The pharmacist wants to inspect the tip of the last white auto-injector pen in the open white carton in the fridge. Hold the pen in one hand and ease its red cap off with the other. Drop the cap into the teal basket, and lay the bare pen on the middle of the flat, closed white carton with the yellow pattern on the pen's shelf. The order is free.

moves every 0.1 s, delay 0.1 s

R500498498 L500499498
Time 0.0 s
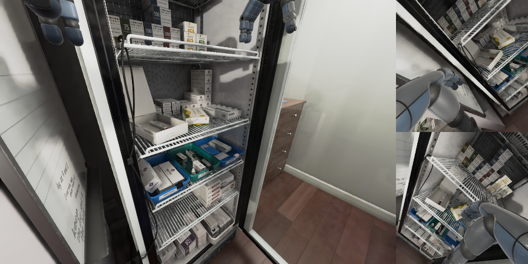C523 R537482339500600500441500580083t517489604i526592607m507592607e610482308 L469491288500600501559500419083t517511604i526408607m507408607e419453225

R500500498 L500501498
R499505498e497509502 L500505498e499515504
R499511499e495517504 L499511499e498527507
R499517499e495523504 L499517499e497534508
R500520499e498524502 L499520499e497534508
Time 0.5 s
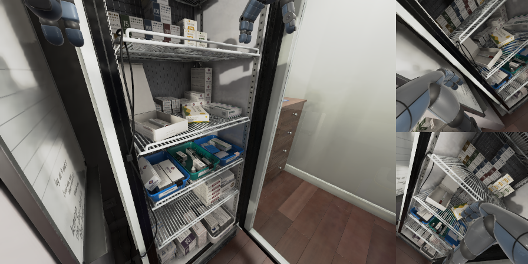C523 R535485343500600500441500580083t517489604i526592607m507592607e607485312 L467494291500600500559500419083t517511604i526408607m507408607e417458231

R500521498e500521501 L500521498e498531507
R500522498e500522501 L501522498e498531507
R500517498e498520503 L500518498e499527506
R499518499e498521503 L500518499e499527506
R500518499e497522504 L500518498e499527506
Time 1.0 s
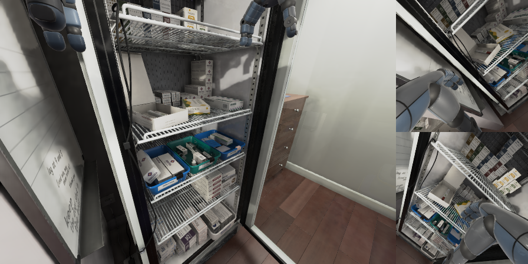C524 R538483340500600500440500580083t517489604i526592607m507592607e611483309 L470492288501600501559500419083t517511604i526408607m507408607e419461231

R500520498e498523503 L500521498e498529507
R500521498e498524503 L500521498e498531507
R499519498e497522504 L500520499e498529507
R499520498e498522504 L499520499e498529507
R500520498e498523504 L499520498e498529507
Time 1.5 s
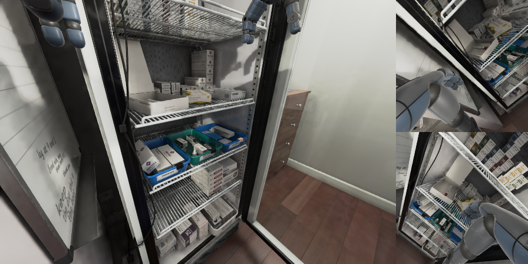C524 R539482337500600500441500581083t517489604i526592607m507592607e611482307 L471491285501600500559500419083t517511604i526408607m507408607e419463232

R500521498e498524504 L500521498e499531508
R501520498e498523504 L501520498e499530508
R501521498e499523503 L501521498e499528508
R500520498e499522503 L500521498e497524506
R500519498e499521503 L499519498e497519505
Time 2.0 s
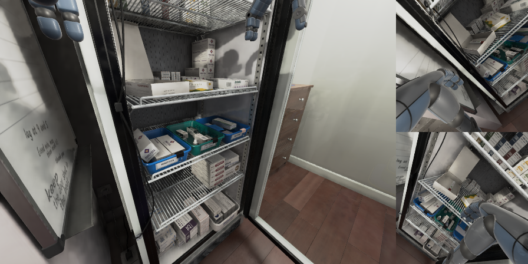C524 R538481338500600500440500580083t517489604i526592607m507592607e611481310 L470489287501600500559500419083t517511604i526408607m507408607e418465237

R500516498e498520504 L500516498e497515505
R501511498e495520507 L500512498e498513505
R501505497e496514505 L501506497
Re497507503
hold
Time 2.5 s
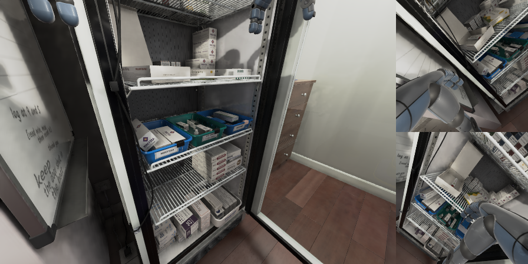C523 R543473334500600500440500580083t517489604i526592607m507592607e615476307 L475482282501600501559500419083t517511604i526408607m507408607e421459235

hold
hold
hold
R492500502500504503500t500509501i500491500m500491500
R484501505499508505500t500511501i500488500m500488500
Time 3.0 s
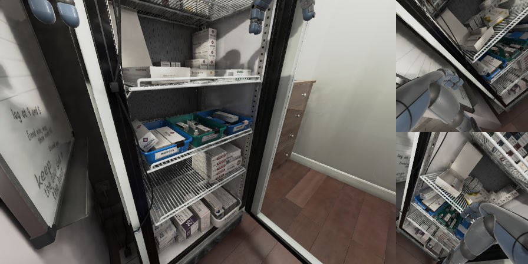C523 R542474334500600500441500581083t517489604i526591607m507591607e614477307 L475482282500600501559500419083t517511604i526408607m507408607e421459235

R476502509499511507500t500513501i500488500m500488500
R471502512499514509500t500512500i500489500m500489500e480504513
R468502512498515510500t500512500i500488500m500488500e478503513
R467502512498516511500t500506500i500496500m500498500
R467503513499516511500t501521498i500486498m500493499
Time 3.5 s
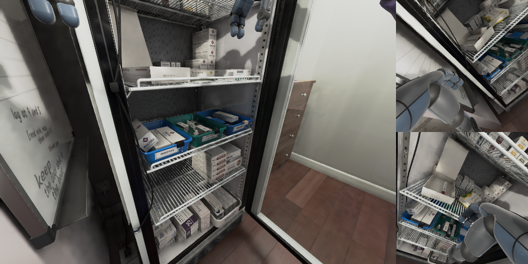C523 R528475340484599499462495592048t517509606i526573607m507573607e604480314 L475482282500600501559500419083t517511604i526408607m507408607e421459235

R467503513499516510500t500506499i500495499m500497499
R467503513499516510500t501520496i500483496m500490498
R467503513499516511500t500492501i500501501m500501501
R466504515499516510500
R465505518499517508500i500506501m500506501
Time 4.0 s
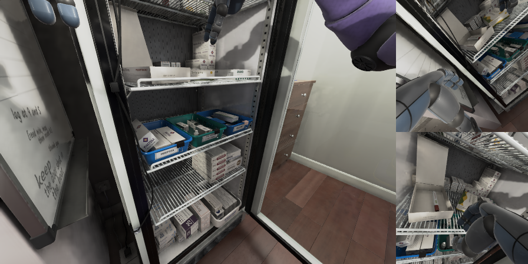C523 R509477348465593504493493600029t517520605i526565606m507565606e588485320 L475482282501600500559500419083t517511604i526408607m507408607e421459235

R463507523499518507500
R463508527500518505500
R462510531500518503500
R461510533500519503500
R462511533500519502500e451492497
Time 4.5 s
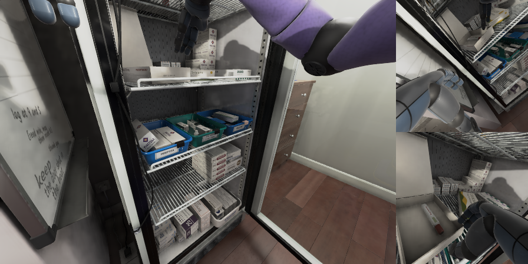C523 R489482364459590515527496596042t517512606i526569606m507569606e565487323 L475482282500600500559500419083t517511604i526408607m507408607e421459235

R463511531500518501500e450487494
R468512527499517499500
R474514521498515497500
R482514514497512495500
R489511508496509495500
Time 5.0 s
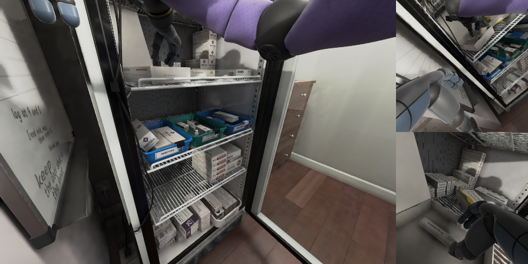C523 R472490379466591524555498583042t517512606i526569606m507569606e540481319 L475482282501600501559500419083t517511604i526408607m507408607e422459235

R495506503
R499501499499501499500
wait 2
R501499499
hold
R501500498t500505499i500498500m500499500
